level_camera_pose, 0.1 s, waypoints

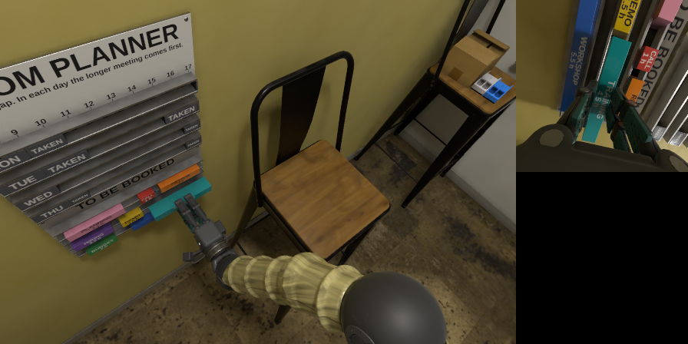R -117 815 399, -61 1 79, -1 -100 1, 25. Base. Camera 1633, 9 84 54, 99 -11 0
R471704350439501579499400501025 B500500500

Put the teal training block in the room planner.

R473693343439501580500400500000 B499500500
